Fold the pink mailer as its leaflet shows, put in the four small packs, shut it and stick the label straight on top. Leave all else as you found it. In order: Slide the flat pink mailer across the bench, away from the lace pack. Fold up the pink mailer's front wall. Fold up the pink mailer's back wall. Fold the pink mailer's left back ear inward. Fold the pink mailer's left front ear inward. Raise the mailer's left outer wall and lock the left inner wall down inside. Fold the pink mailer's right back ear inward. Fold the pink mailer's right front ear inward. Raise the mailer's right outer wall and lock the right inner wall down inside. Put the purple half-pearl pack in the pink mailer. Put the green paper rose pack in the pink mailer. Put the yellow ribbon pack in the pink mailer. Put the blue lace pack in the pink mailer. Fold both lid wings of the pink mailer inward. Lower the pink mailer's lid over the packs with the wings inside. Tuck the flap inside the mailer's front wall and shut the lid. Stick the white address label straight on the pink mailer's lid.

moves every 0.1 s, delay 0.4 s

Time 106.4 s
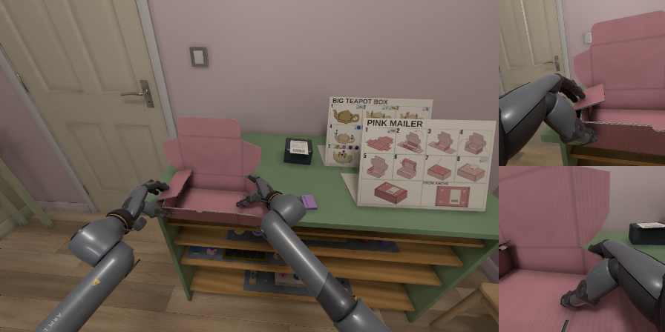C535 R495625387431565532518473595076t526502625i528596624m506593625r484588621e565623271 L433616365544569557531548418069t517496623i527413625m506409624r484412621e394612234

hold
Rt490496500 Lt501495500
L501504502m500504500
L503504502498497505500t501495500
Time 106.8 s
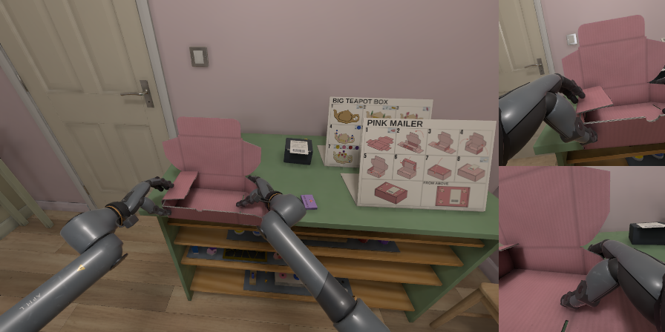C535 R495625387431564532519473595076t526502624i528596624m506593625r484588621e564623271 L434615367549571550516549414068t517497624i527412625m506412625r484412621e385601238

L505503502497493511500
L506503502496490514500t501495500
L506503502496490514500
L506503502497490514500t501496500
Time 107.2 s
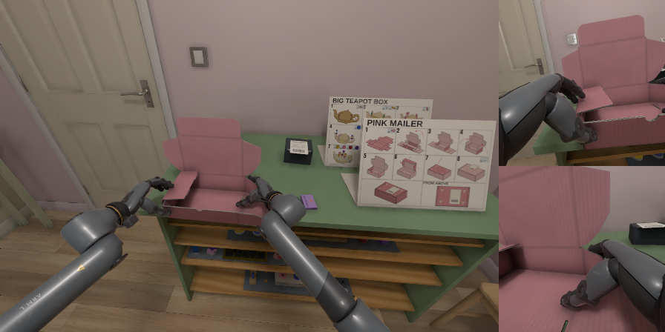C535 R495625387430564532519473595076t526502625i528596624m506593625r484588621e564623271 L434615367549571550516549414067t517496624i527412625m506412624r484412621e385601238

L506503502497490514500
L506502503497491514500e507503518
L506502503497491514500t502498500m500505500e507501520
L506503502497491514500e509502521
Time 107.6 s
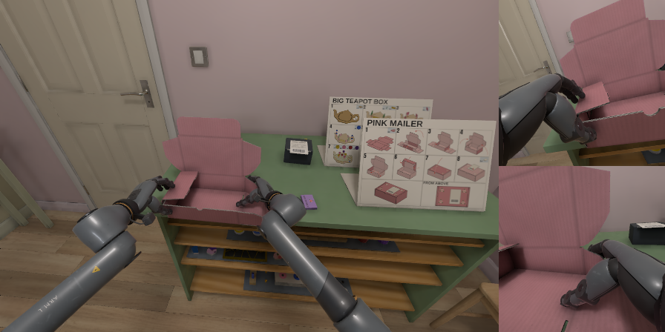C535 R495625387430564532518473595076t526502625i528596624m506593625r484588621e564623271 L435615367528581552517549414065t516494624i527412625m506411625r484412621e389606241

L506503502497491514500
L506503502497491515500
L506503502497491515500t503499501
Rt490496499 L506503502497491515500
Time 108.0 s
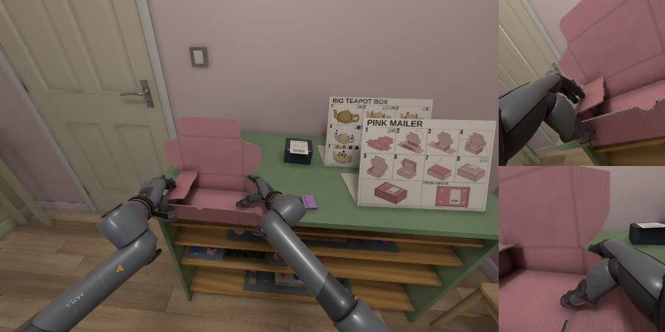C535 R495625387431565532518473595076t526502625i528596624m506593625r484588621e565623271 L436615367503586551518549415064t516493623i527412625m506412625r484412621e392608248

L506503502497492514500m500502499
L504502501498495509500m500501499
L502502501
Li500501499m500498500
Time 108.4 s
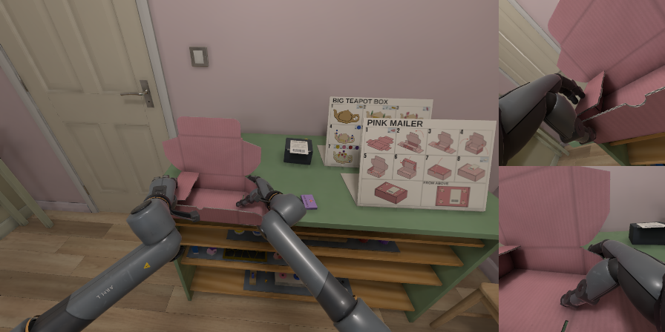C535 R495625387430565532518473595076t526502625i528596624m506593625r484588621e565623271 L438615367477586546518550415064t516493623i527412625m506414625r484412621e397609257

Lt502498500
L500501502499500500500i500502500m500498501
L498500502497506501500t501499499
Rt490495499 L495499501494512502500m500499500e482487494
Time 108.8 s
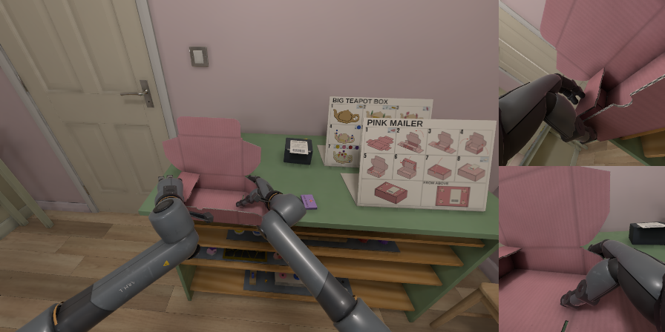C535 R495625387430564532518473595076t526502625i528596624m506593625r484588621e564623271 L439616366462583541517550415065t517494624i527411625m506415624r484412621e400609263

L493499501492515503500
L493498501491516503500i500502500
L494498502491516503500t500497500
L494499503492516503500
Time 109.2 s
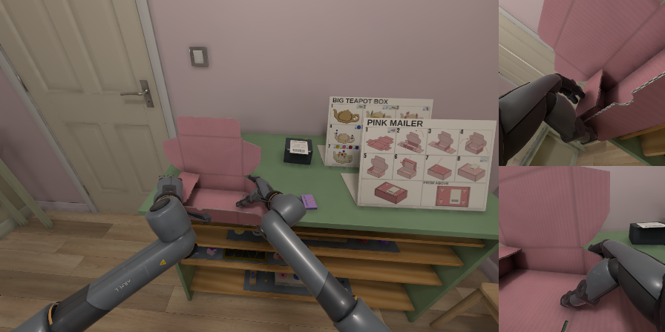C535 R495625386430564532518473595076t526502625i528596624m506593625r484588621e564623271 L438615366464584541511547413067t518495623i527412624m506412625r484412621e399608262

L493499503495517503500t499497500
L493500503497517503500t498497501
L493501504499517502500
L493501504499518501500i500502501
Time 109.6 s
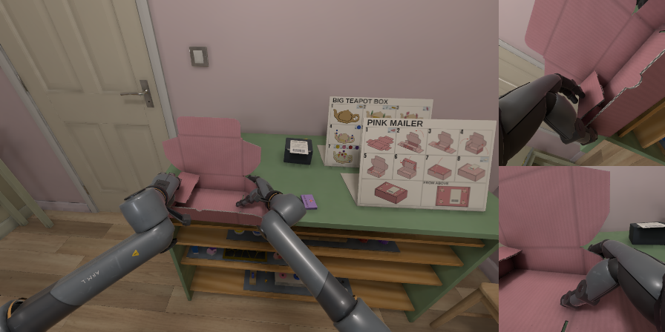C535 R495625387430564532518473595076t526502625i528596624m506593625r484588621e564623271 L436614367469587538487536407066t518495623i527412624m506412624r484412621e391600260

L493501504499518501500t499500500
L494502505499518502500t500502500
L495502506499518502500i500501500
L495502506499518501500
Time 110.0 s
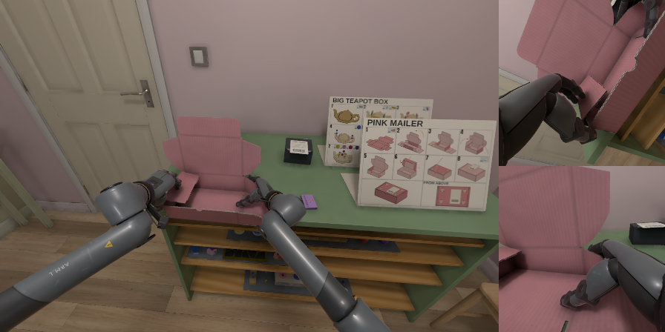C535 R495625387430564532518473595076t527502625i528596624m506593625r484588621e564623271 L433613368477588542462532413064t517493624i527413624m506412624r484412621e384592256

L495502506499518501500
L495502506499517502500
L497502505500510501500e498476507
Le499489502
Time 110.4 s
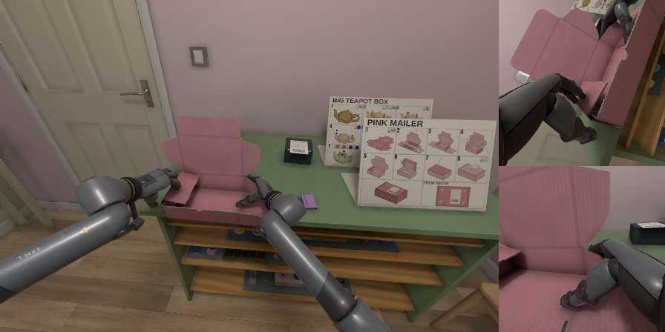C535 R494625387430565532518473595076t526502625i528596624m506593625r484588621e565622271 L432613370487588547438530427065t517494624i527413625m506412624r484412621e378581253

L499502501i500500499
L499502501499500500500
hold
L500501501
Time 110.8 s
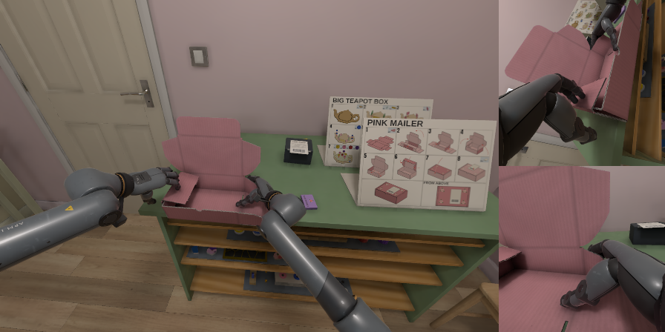C535 R494625386430565532518473595076t526502625i528596624m506593625r484588621e564622271 L431613372495587549424529441065t517494624i527413625m506412624r484412621e375568256

hold
Li500500501
hold
L500502500
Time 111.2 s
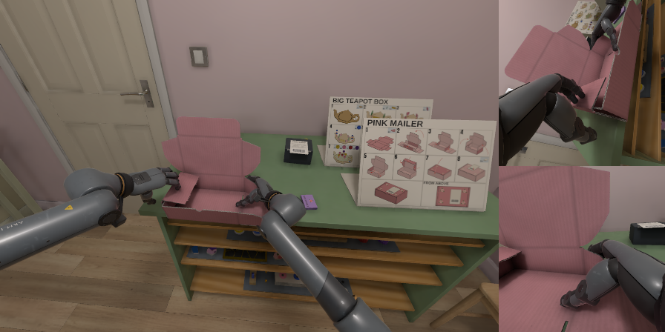C535 R494625386430565531518473595076t526502625i528596624m506593625r484588621e565622271 L430614371496587548424529441065t517494624i527412624m506412624r484412621e375567256

Li500501500
hold
hold
L498501503496507500500t500496500i500504500m500505500r500505500e502495508
L497501505493513500500t500491500i499510500m500511500r501511500
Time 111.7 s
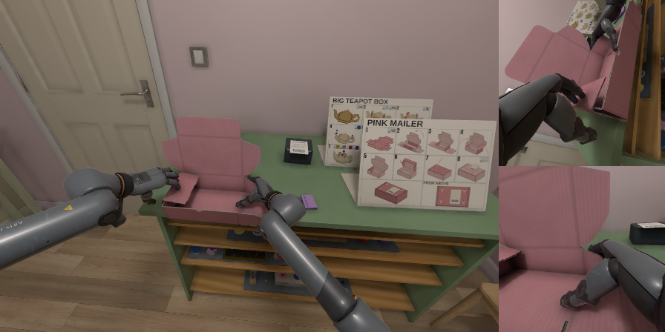C535 R494625386430565531518473595076t526502625i528596624m506593625r484588621e565622271 L431613371495587548424529441066t517494624i527412625m506412624r484412621e375567255

L500500506492515500500t500489500i499512500m500512500r501512500
L502501506491516500500t500490500i499512500m500512500r501512500
L502502506490516500500t500490500i499512500m500510500r500505500
L502503506490516501500t500492500i499511500m500505500r500505500
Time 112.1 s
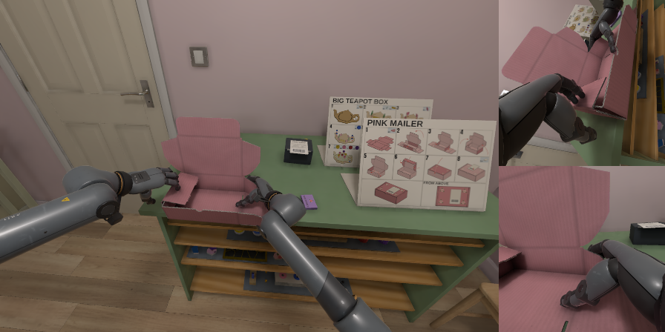C535 R494625387430565531518473595076t526502625i528596624m506593625r484588621e565622271 L430613372499589545421527446062t517492624i527412625m506415624r484415621e376566257

L503505506490516502500t500497500i499506500m500505500r500504500
L504506507490516502500i500502499m500501500
L504507506491515503500t501495499i500505499m500502500
L504509506491515504500t501488497i499507498m500502500
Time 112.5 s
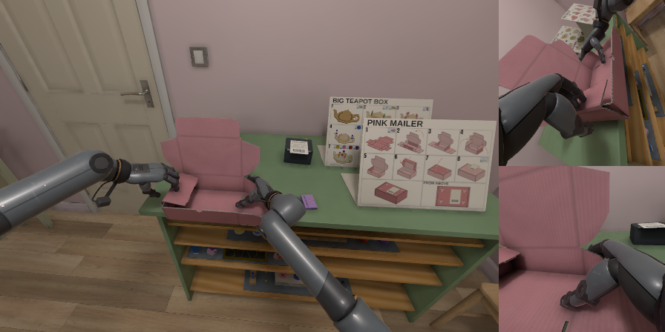C535 R494625386430565531518473595077t526501625i528595624m506593625r484588621e565622271 L432612374509594533410522463037t517480624i526424625m506427624r485427621e379567265

L505510505490515504500t501485496i499509498m500503500
L505513505490514504500t500492498i500505499m500501501r500505500
L504515504491513505500t499508502i500497501m500497502r500499500
L503519502492512506500t499511503i500495502m500496503r500499500
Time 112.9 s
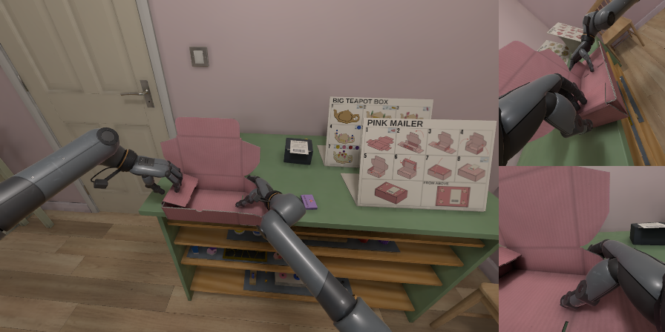C535 R494625387431565531518473595076t526501625i528595624m506593625r484588621e565622271 L434613375514597518403517484027t517475623i526430624m506432623r485431621e387570278

L503523501494507506500t499510502i500495502m500496503
R502511502 L500523500497502506500i500497501m500498503
R501511502 L496520499t500502500
L495517500498499504500t501499500
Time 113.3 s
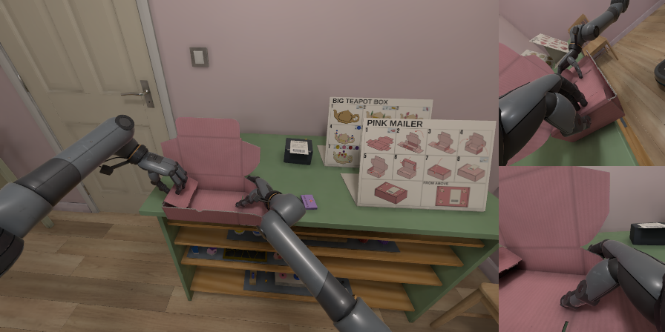C535 R494625387431565531518473595076t526501625i528595624m506593625r484588621e564622271 L436615376512599504401512504023t517472623i525433624m506432623r486432621e399569291

Lt501495500i500502500m500502500
Lt501489498i500505499m500504498
L495514502t501487498i499506499m500505498
R502510504 Lr500501500
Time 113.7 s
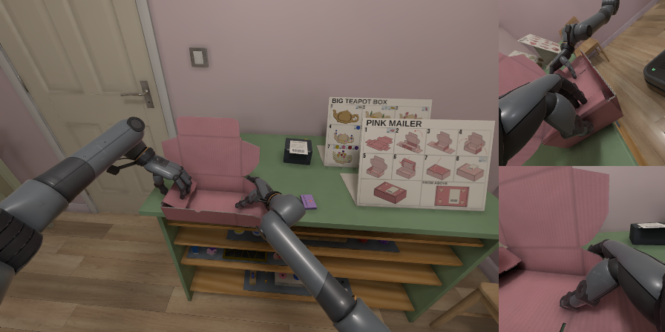C535 R494625387430565531518473595078t526500624i528595624m506593625r484588621e564623272 L438618376509600501401508509039t516482624i526428625m506424626r485430621e403569295

R500505503501501499500
R498501501502503501500e497502496
R495500499501505501500
R493502497501507499500e487505492 Lr500501500
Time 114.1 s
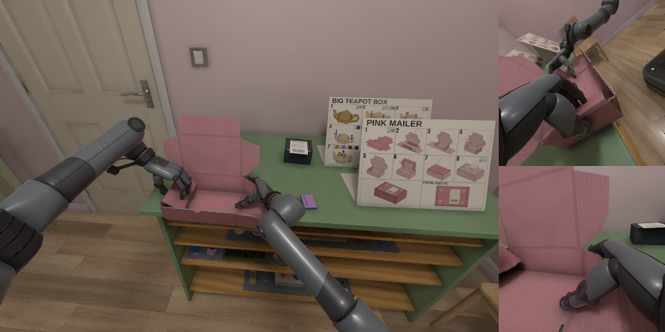C535 R494625386430565531518473595078t527499624i528595624m506593625r484588621e564623272 L437618376508600501401508509038t516480624i526427625m506423625r485429621e404569295

R493509498500506497500t496499500e492503495
R494515501499504496500t498500500e498501500
R496516503
Rt496500500i500497501
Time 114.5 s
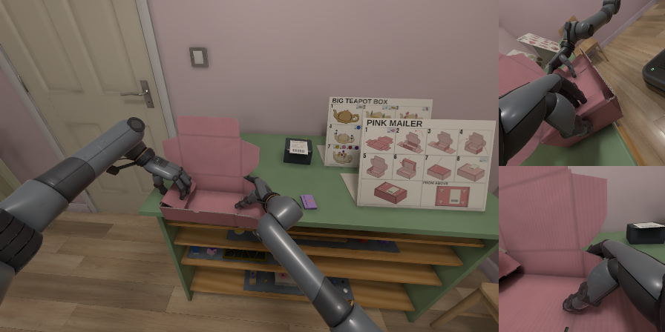C535 R493624385431563536524473593079t519498624i528594624m506593625r484588621e562624269 L437618375508600500401508509038t516480624i526428625m506424625r485429621e403569294

R498515503
hold
Rt494501500i500495501m500499500
Rt494503500i499493501 L498512502499498502500t502491499i500504499m500504499
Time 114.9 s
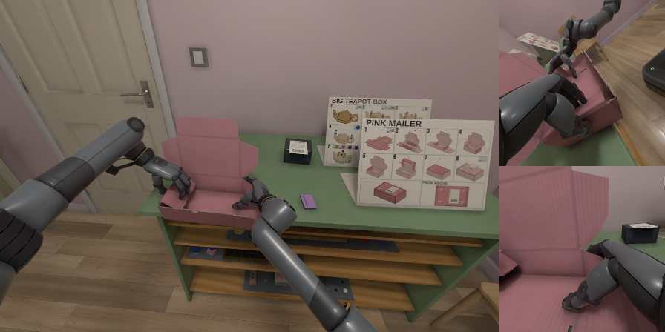C535 R492624385434565539528473592078t522500625i528596624m506593625r484588621e561624270 L436618376507600500401507508038t515481624i526428625m506424625r485429621e403569295

Rt494504500m500498500 L496505499501498499500t501497500i500501500m500501500r500501500
Rt494503500m500499500 L493497495504496496500t500501500i500499500m500499500r500499500
Ri500496501 L492495492507491497500t500501500i500499500m500498500r500498500e467501471
Rt493501499 L493497489509486499500t500502500i500498500m500497500r500497500e463499464
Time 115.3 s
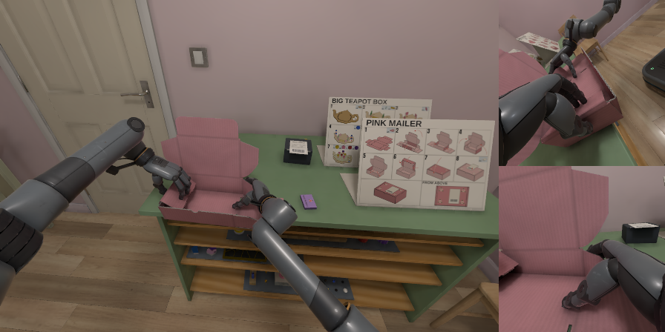C535 R492625385434565538528473592077t523501625i528596624m506593625r484588621e562624270 L437618376507600500401507508038t515481624i526428625m506424625r485429621e403569295

Rt493500499i500498500m500501500 L494500487509484499500t500501500m500499500e465498460
Rt493499499 L495501488509484499500m500501500
R501512503t492498500i500498500 L496501489510484499500
Rm500501500 L497502489510484499500
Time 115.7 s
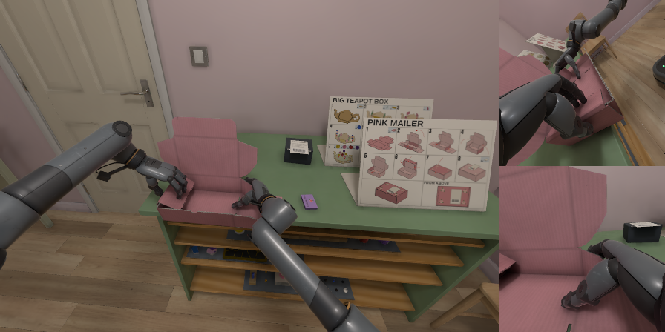C535 R492625384434565538527474593075t524501625i528594625m506592625r484588621e562624269 L435616372511599510401511499042t515483624i526426625m506423625r485427621e395570287

Rt492498500 L497502490509484500500m500501500
L498502491508483501500i500502500
R501512503501501497500t492497499 L499502493507483501500
R500512502i500499500 L500503495506483502500m500502500
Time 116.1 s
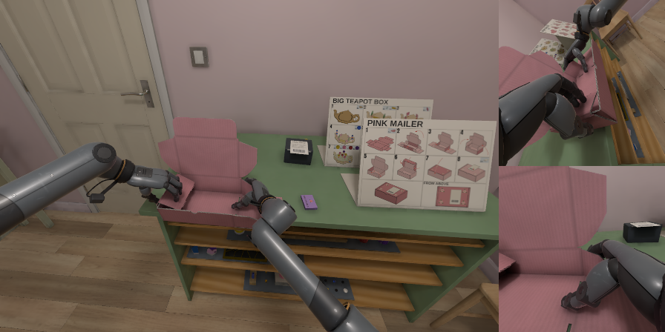C535 R492625384434565538527474593076t525501624i528594625m506593625r484588621e562624269 L433616367507596527404514477043t515484624i526424625m506423625r485426621e382569270

R500512502 L501503496505483503500
L503503496505483503500
L503503497506483504500
L503503498506482504500m500502500
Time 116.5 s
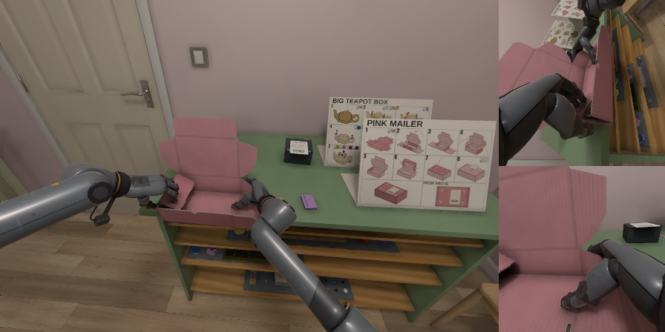C535 R492625385434565538527473592077t525500624i528594625m506593625r484588621e562624269 L432615364497592539412516454044t515484624i526424625m506422625r485426621e375562257

L503502500505481503500
L504502502504481503500i500501499m500502499
L505502504503481504500
L505502506502482504500
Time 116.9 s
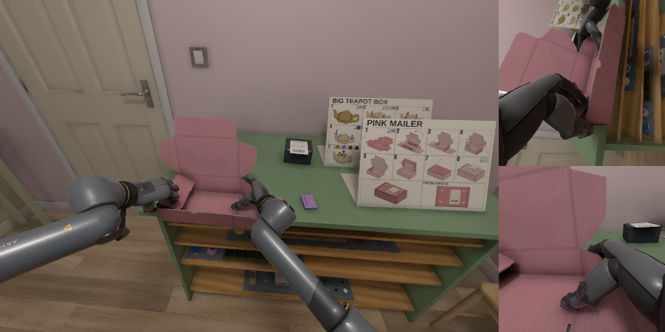C535 R491625384434565538527473592077t525500624i528595624m506593625r484588621e562624269 L433615361481588544426517435043t515484624i526425625m506423625r485426621e374565252

L504502508501487503500m500499500
L503502510500493502500
L502502512499497502500i500499501
L502502512499499502500t501496500
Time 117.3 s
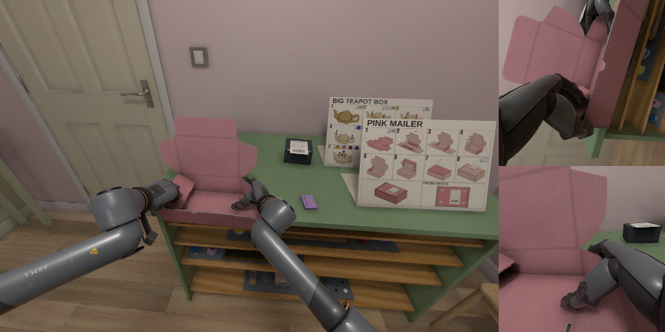C535 R492625384434565538527473592077t525500624i528595624m506593625r484588621e562624269 L435616361465584541446518418042t515485624i526427624m506425625r485426621e377579254

L502501508t503495499m500501500
R501512502 Lt503491499i500502500m500502500r500504500
L501502503500500500500t503488498i500504499m500503499
hold
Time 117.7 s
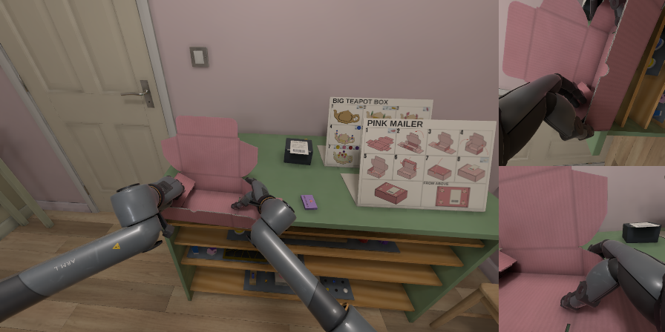C535 R492625385435565539528473592077t526501624i528596624m506593625r484588621e561624269 L436616365458583537454516413045t514487624i526426625m506424625r485426621e382585261

L500501502t501492499i500504499m500502499r500503500
L499501501t501496500i500502500m500501500
L499501501500499499500t500498500i500500501
L496501502501493496500t500499500i500499500m500499501
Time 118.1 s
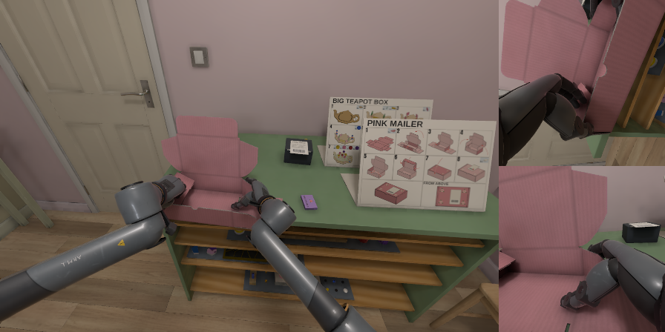C535 R492625385434565539528473592077t526501624i528596624m506593625r484588621e561624269 L436616366458583537454516412039t516482623i526428625m506426624r485429621e383585263

L492500503503487492500t500499500
L491499503504485490500
R501511502 L492500502503487488500t500499500
L493499502502492485500t500499500e497503491
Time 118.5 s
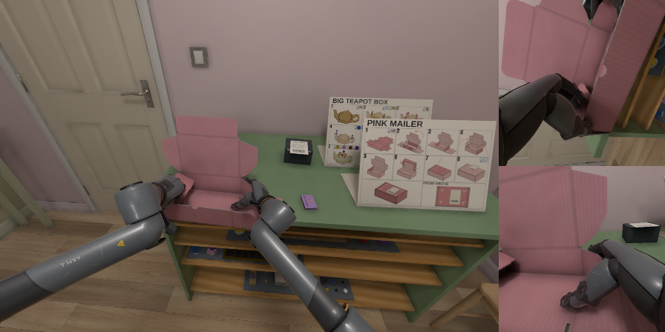C535 R492625384434565539528473592077t526501624i528596624m506593625r484588621e561624269 L436616366458583537456517412036t517481623i526429625m506428624r486432621e383585263

L495500502501497483500
L495501501501500482500t500499500
L496501501501501481500
L497501501501500481500
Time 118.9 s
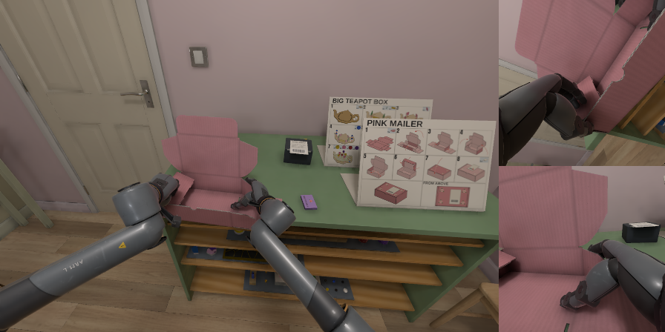C535 R491625384434565539528473592077t527501624i528596624m506593625r484588621e561624268 L433615366466588533478527406038t517482624i526428624m506426625r486432621e384590261

L497502501501500481500
L498502501502501481500
L499503500502502480500t500498500
L500504500502502480500
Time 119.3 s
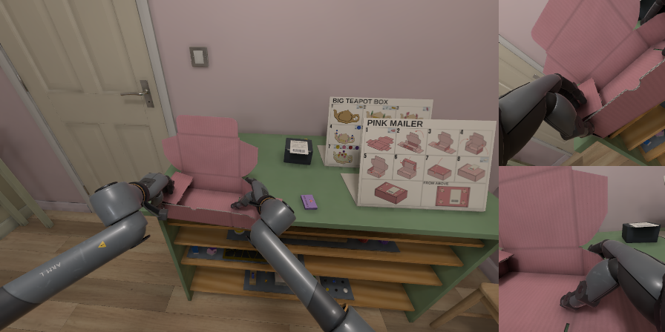C535 R492625384435565539529473592077t527501624i528596624m506593625r484588621e561624268 L432614366491593536488535407040t517483624i526428624m506425625r486432621e382590254

L502506500502502481500
L505506500502502481500
R501511503 L507507500502502482500
L505508502501502488500
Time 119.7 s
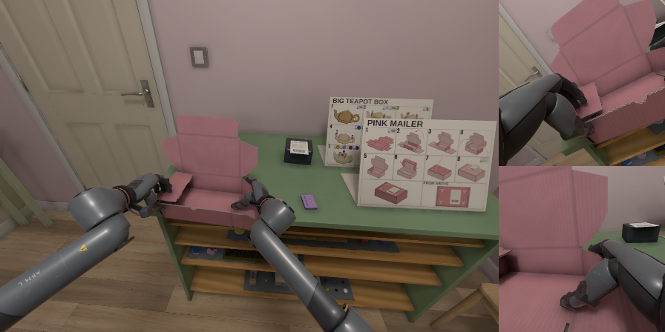C535 R492625385435565539529473592077t526501624i528596624m506593625r484588621e561624269 L432613366518590540498541409040t517484624i526428624m506426625r485431621e381593247

Lr500499500
hold
L502507502498500499500
Lr500499500
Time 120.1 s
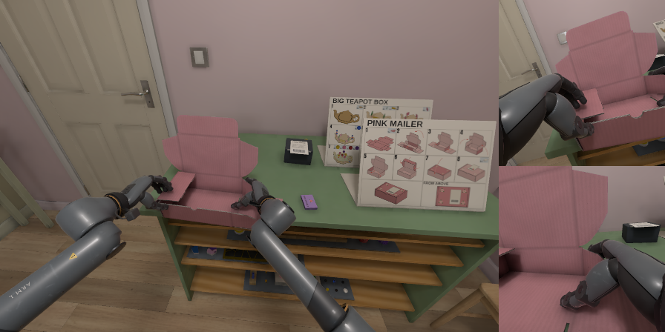C535 R492625385435565539529473592077t527501624i528596624m506593625r484588621e561624269 L434611365540580545507546411040t516484624i526428624m506426625r485430621e383597241

R501511502 L501505502
L501506502499500501500
L502507501500499507500r500499501
L504509500501498513500
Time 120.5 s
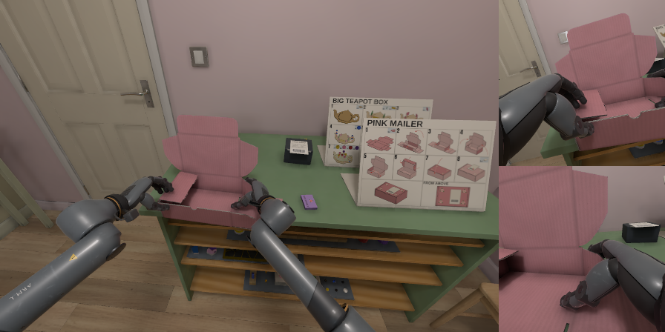C535 R492625385435565539528473592077t527501624i528596624m506593625r484588621e561624269 L434612365542579544508546411040t516483624i526428624m506426625r485428621e383598240

L504510500502497515500
L503511501502497515500
L503511501501496516500
L503511501501496516500e506507506
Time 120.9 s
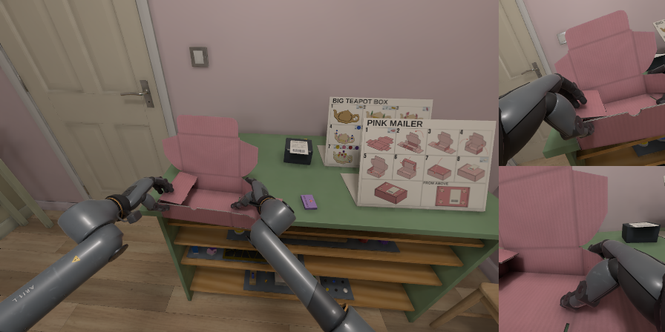C535 R492625385435565539529473592077t527501624i528596624m506593625r484588621e561624269 L434613365536582546505547412040t517483624i526428624m506425625r485427621e384599240

L503511502501497516500
L503512503501496516500
L502512504501496515500
L502511504500496514500
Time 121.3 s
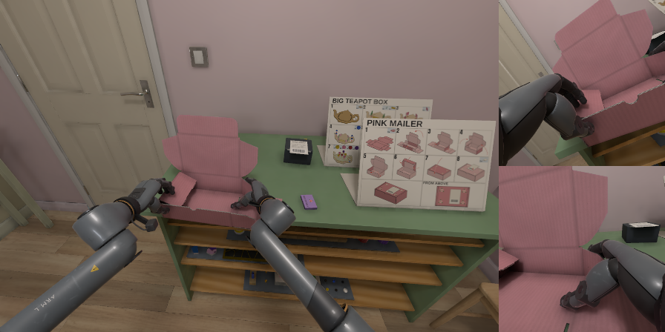C535 R491625385435565539529473592077t527501624i528596624m506593625r484588621e561624269 L435615365513585550499551414041t517483624i526428624m506423625r485425622e387604242

L501510503499498509500
hold
hold
L500509503497500507500
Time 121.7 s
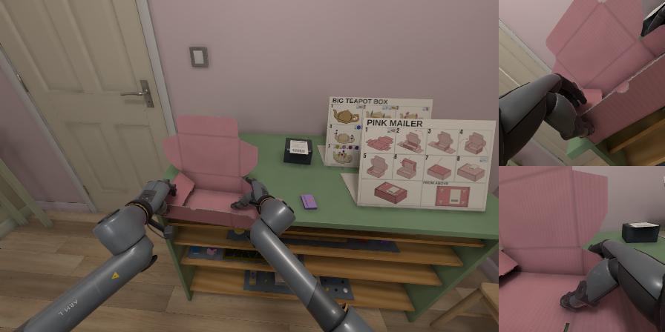C535 R491625385435565539529473592077t527501624i528596624m506593625r484588621e561624269 L435616365492584553492553416041t517483624i526428624m506424625r485425622e390606245

L500510503495500515500
L501510503494501517500
L501510503494501517500
L500510503493501517500e499490517
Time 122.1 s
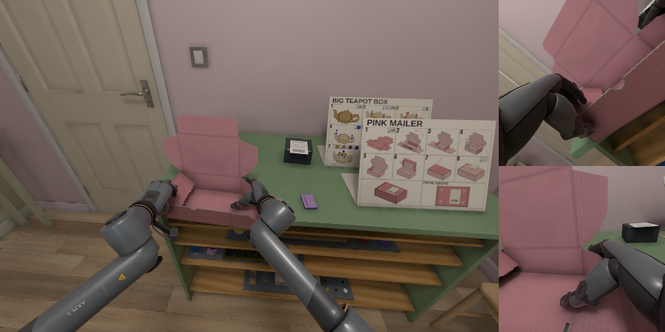C535 R491625385435565539529473592077t527501624i528596624m506593625r484588621e561624269 L435617365483583554489552416041t517483624i526428624m506424625r485425622e391607246

L500511503493501517500e499490517
L501511503494501518500i500499500
L501511502494501516500
L501509502495501509500
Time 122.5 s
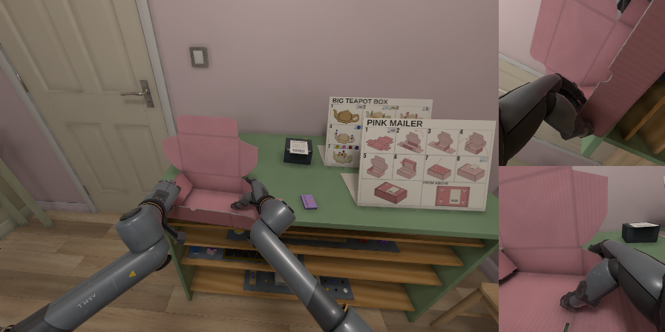C535 R491625385435565539529473592077t527501624i528596624m506593625r484588621e561624269 L435618365463579549476543413040t517483624i526428624m506424624r485426621e390605252

L500509502496501503500i500498500m500501500r500499500
hold
hold
L499506499493503506500m500500501r500498500
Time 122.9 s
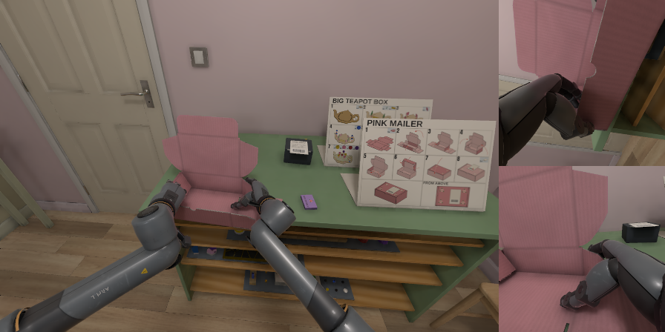C535 R492625385435565539529473592077t527501624i528596624m506593625r484588621e561624269 L435619365445571545467531411040t517482624i526427624m506425624r485426621e391602259

L498505497490505512500t500501500i500498501m500499501r500497500
R501511503 L497502498491509511500t500503499i500496500m500497500r500496500
L495500499492512507500t500504500r500496500
L493501500492515503500i500498500m500497500
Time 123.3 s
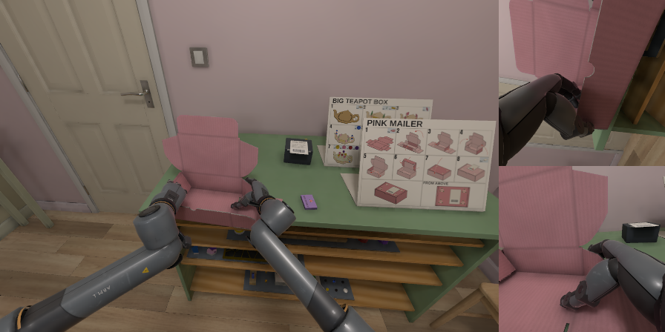C535 R492625385435565539529473592077t527501624i528596624m506593625r484588621e561624269 L435619365444570544465528411041t517482624i526425624m506424624r485426621e391601259

L493501501492517501500
L493501501493517500500
L493501502493517499500
L493501503493517499500
